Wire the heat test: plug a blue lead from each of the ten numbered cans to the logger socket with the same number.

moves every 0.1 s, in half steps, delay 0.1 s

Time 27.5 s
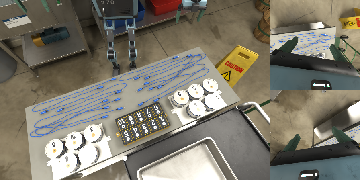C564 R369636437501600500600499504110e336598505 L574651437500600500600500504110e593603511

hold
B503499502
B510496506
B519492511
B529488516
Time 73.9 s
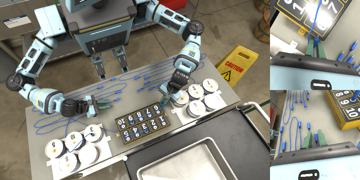C564 R462709332576557529536500407022e350673349 L539711334471591471429500571012e581658422

hold
L503492505501500497500
L501486513502504496500
L489488525509512488500
L473494537515520479500
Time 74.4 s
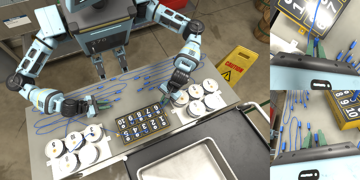C564 R462709332576557529536500407022e350673349 L539709336473592473431501572012e582656422

L455506541518526472500
L443522544521530469500e471482452
L441530538521530466500e459484441
L448530529522528468500e449490435
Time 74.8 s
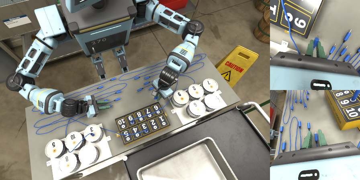C564 R462709332576557529536500407022e350673349 L529712345490599491448503585012e576652413

L462524518519524474500
L477516509512518481500
L490512503505510490500
L497510502501502497511
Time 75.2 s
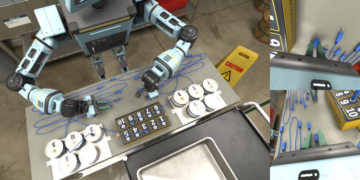C564 R462709332576557529536500407022e350673349 L522716349507600503462500592012e569651405

hold
L500502500
hold
L500500500
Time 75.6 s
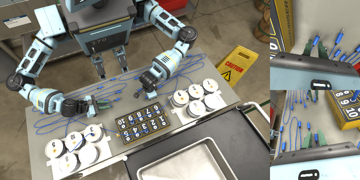C564 R462709332576557529536500407022e350673349 L522717349508600503463500593022e568652404

L500488500
L500474500499500503500
L499464498496500512500
L499466498491500527500
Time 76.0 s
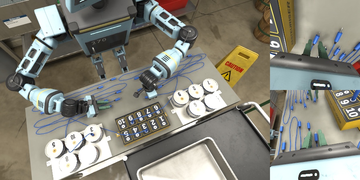C564 R462709332576557529536500407022e350673349 L521714349506600502463500593023e570650406

L497474499484500540500
L497482499481500549500
L496486498479500555500e549532573
L495490496478500556500e542536573
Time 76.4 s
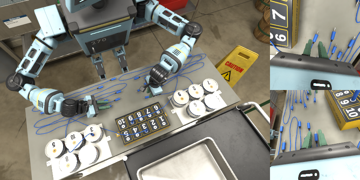C564 R462709332576557529536500407022e350673349 L521708348475596490463500593023e580655419

L493494497476500557500
L493498497478500556500
L496502498480500552500
L498500497482500544500
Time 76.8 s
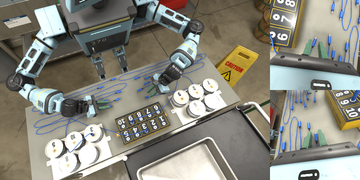C564 R462709332576557529536500407022e350673349 L520707348438575475463500593023e585666433

L497500499486500532500
L499500498491500520500
L497500499496500509500
hold
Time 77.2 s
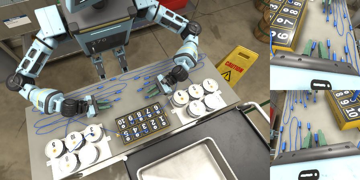C564 R462709332576557529536500407022e350673349 L520707347424558469463500593023e585672437

hold
L500502500
L500502500500502500500
L498506501500508500500
L496510500500516500500
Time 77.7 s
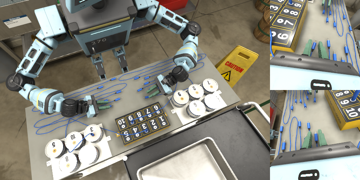C564 R462709332576557529536500407022e350673349 L519707347424557470463500593023e585672437

L493518500500520500500
L493524500500518500500
L496526500
L499524498500504500500
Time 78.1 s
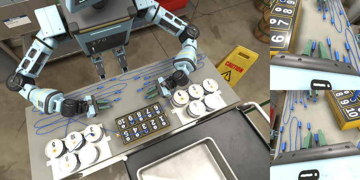C564 R462709332576557529536500407022e350673349 L518711347420557480476500597023e582676432

L500522500
L500518500
L500510500
L500506500
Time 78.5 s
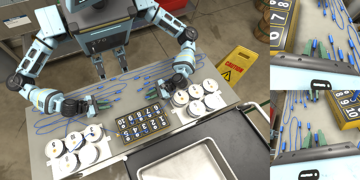C564 R462709332576557529536500407022e350673349 L518715347420557481477500597023e581677432

hold
hold
L500506500502500499477
hold
hold
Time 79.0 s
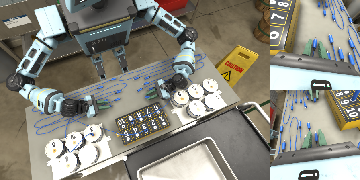C564 R462709332576557529536500407022e350673349 L518715347420557481477500597012e581677432

hold
hold
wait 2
R496496498 L501498502
R491490496 L505486501501500497500e506484499
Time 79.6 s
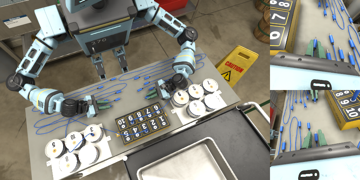C564 R462709332576557530536500407022e350673349 L518715347420557481477500597012e581677432

R482480494 L513462499498502492500e510468497
R477470493 L517440497497506483500e511456491
R475460489 L521426496493514469500e510438478
R476454491 L524420497491522454500
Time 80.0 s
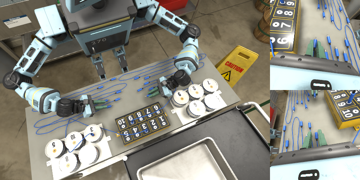C564 R457702330576557529536500407022e347670350 L522704347427567483483506598012e583667430

R482448494 L526414496489524448500
R493446500 L525416494488524446500
R503444501 L532418495488524446500
R508450502 L541424494488524446500
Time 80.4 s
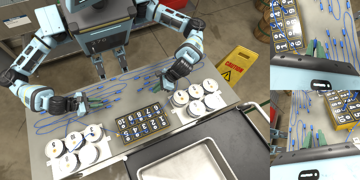C564 R455690329576557529536500407022e345666349 L528685346457589487506517598012e582651422

R513468506 L555444490487526444500
R518490506 L573466489489524443500
R518522506 L583484487490524445500e496462498
R515546505e507514500 L588496487488524446500e502470508
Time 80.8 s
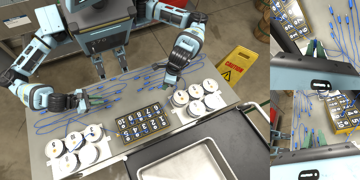C564 R458687330576557529536500407022e347665348 L540677344490598484529518594012e580642419

R510556505 L588502487488524446500e505482511
R508554502 L585504486487524444500e508488516
R508558502 L574530490488524446500e510504517
R508548502 L558544491489524451500
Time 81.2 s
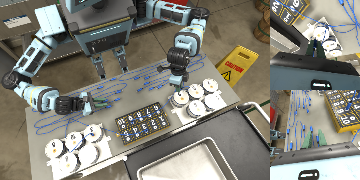C564 R460700331577557529536500407022e349670348 L561679341530591472554508584012e582637423

R507546503 L536556494492518463500
R505534501 L517548497494510478500
R503524501 L506534499497504490500
R500514500 L503522501
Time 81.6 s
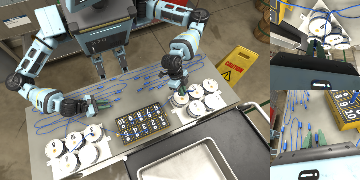C564 R461708332576557530536500407022e350673349 L566689340544582465562500578012e583642424

R500506500 L500510500500500500500
L500504500
hold
hold
R499516503500506500500 L504510500
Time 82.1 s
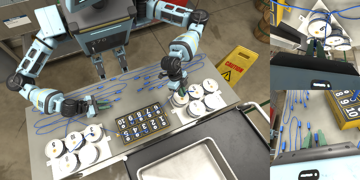C564 R461709332576557529536500407022e350674349 L566691340544582465562500578012e583643424

R500530504500510500500 L508522498
R499534503500508500500 L506524499
R498528501 L502518499
R500522500 L500516500
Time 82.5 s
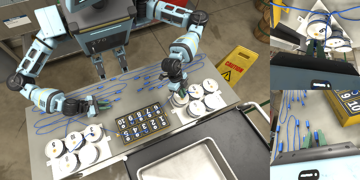C564 R461715332578557525531500405022e349676351 L567695339544583465562500578012e583645424

R500518500 L498514501
R499510498 L500512500e499498498
R500506500500500500478 L500512500
L500514500
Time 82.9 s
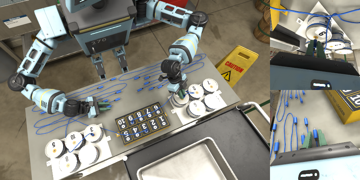C564 R461717332578557525531500405022e349677351 L567697339544582464562501578012e583645424

R501508497 L500516500
hold
hold
R501508497
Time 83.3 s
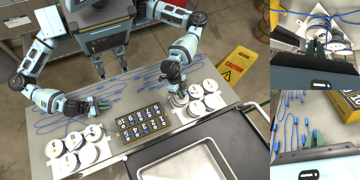C564 R461717333578557526531500405012e349677351 L567698339545582464562501578012e583646424

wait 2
L500516500
L500524500
L501528502
L501532502
L502528503
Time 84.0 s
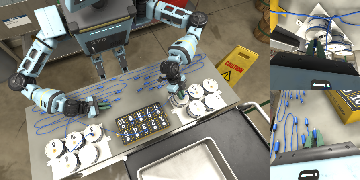C564 R461717333578557526531500405012e349677351 L567700339545581463562501578012e583647424

L502530503
L502532503
L502530503
L501524502
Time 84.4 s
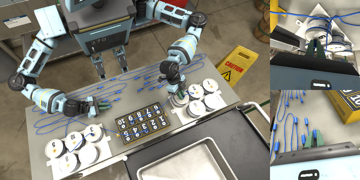C564 R461717333578557525531500405012e349677351 L567700339546581463562501578012e583647424

L501516502
L500508500
L502498499
hold
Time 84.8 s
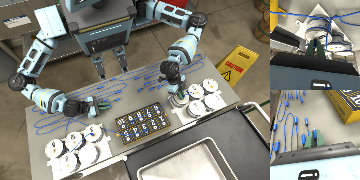C564 R461717333578557526531500405012e349677351 L567700339545582464562500578012e583647424

hold
L499496498
hold
R501506497 L500498500500500500510
R502498496
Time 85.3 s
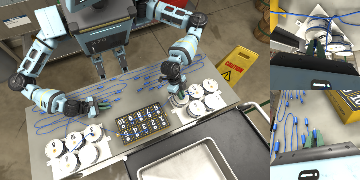C564 R461717333578557526531500405012e349677351 L567700339544583465562500578017e583647424

R507486496 L500502500
R511462495495496503500
R516442495489490505500 L500504500
R521428492478480506500e528462469 L497496502
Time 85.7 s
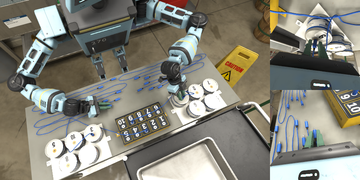C564 R464710331576560526534497406012e351674348 L567700339544582465562500578022e583647424

R524420493468474510500 L495486503
R523416491463470513500 L491472508
R524418493463468513500 L487464513e502480503
R529418490463468513500 L482456513501496506500e501476502
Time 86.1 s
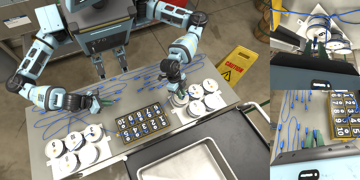C564 R469692330565572524555477420012e361664340 L565694341544582464562500578022e584644425

R536424485462468514500 L478450513502492515500e499476503
R553440479462468514500 L476448515503484528500e501480506
R570462476463470513500 L473454517504476542500e502484508
R579482473463470513500 L463478520506474548500e504500507
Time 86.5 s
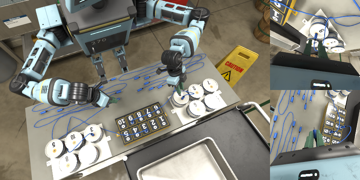C564 R480679325551584516575465444012e380653333 L560684344530591471551510585022e584640426

R583482471462468511500 L452488522504472549500e507502515
R583492471463468513500 L450510526505472551500e508518514
R585488470461468512500 L449514524503472552500e512522523
R583498471462468514500 L450526526505472551500
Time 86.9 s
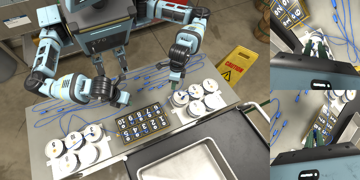C564 R498676319540592503589462476012e403645333 L549684350499597478526522594022e586643429

R584488468462468511500 L451516523504472549500
R582498469462470511500 L450526526505472551500
R583494471462470511500 L449522524504472549500
R583494471462468511500 L452524525504474549500
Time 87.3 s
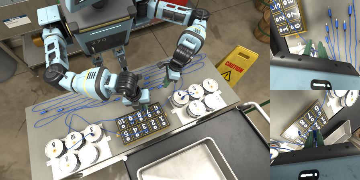C564 R514674312534593487594467505012e420639337 L539688354471593477499524597022e588648434

R583498471462468511500 L452526525503474552500
R580512470462468511500 L455532523503472552500
R572532473462468511500 L462540518504472549500
R550556479462468511500 L472548512504474549500
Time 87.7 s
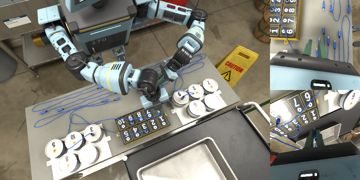C564 R534675306530589466591484539012e445637351 L528695360441575470468513594022e591659447

R528574485464470510500 L480550510504476545500
R514572492474478507500e495532491 L489546505504482533500e500526531
R507556496484488505500 L492536502501488521500
R506538499494494501500 L497524502499494510500
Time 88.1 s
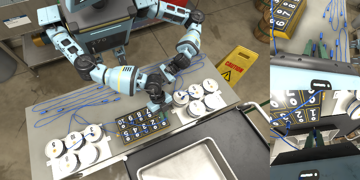C564 R538689304531583453583500556012e447643352 L525705361428558461453501588022e591665454

R504524500 L498516504
R500510500
hold
hold
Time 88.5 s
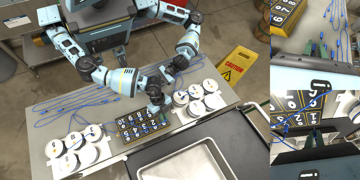C564 R538693304532582453582500557012e447645352 L525707361428557461452500588022e590666455

hold
hold
hold
R502512496 L498516501500502500500
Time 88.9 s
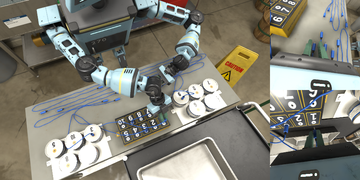C564 R538693304532583454582500557012e447645352 L525707361428557461453500588022e590666455

R506524494 L497532502
R505526497 L497536502
R502518499 L500528500
R499514498 L500522500
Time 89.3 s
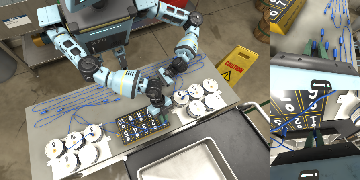C564 R539697303532583454582500557012e448648353 L524714361427557462453500588022e590669454

R500514500 L500516500
R500514500 L500510500
R500512500 L500506500500500500478
R499512498
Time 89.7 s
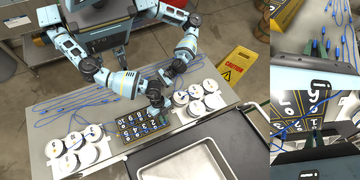C564 R539700303532582453582500557012e448650353 L524715362427557462454500589019e589670454

R501514497 L502506499
R501514497
hold
hold
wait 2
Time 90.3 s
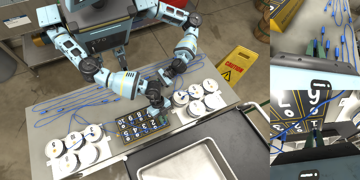C564 R539701303532582453582500557012e449650353 L524715362427557462454500589012e589670454

R499516498
R497522499
R497528499
R496532498
R496532498 L502506496502500499500
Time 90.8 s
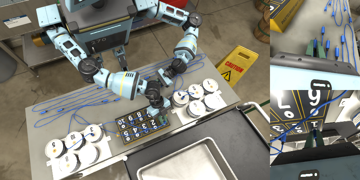C564 R539702303533581452582499557012e448651352 L524715362427557462454500589012e589670454

R496530498
hold
R496528498
R496522498
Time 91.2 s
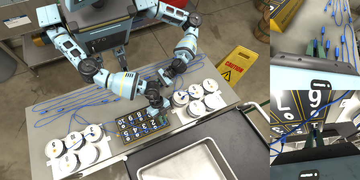C564 R539702303534581452582499557012e447651352 L524715362427557462454500589012e589670454

R499514498
R499506498
R500498500
R500496500
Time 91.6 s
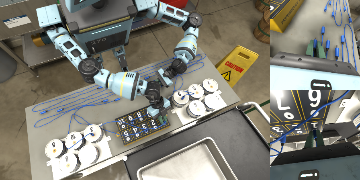C564 R539702303533582453582500557012e448651353 L524715362427557462454500589012e589670454

hold
hold
R500498500500500500510 L503498498
L507488496
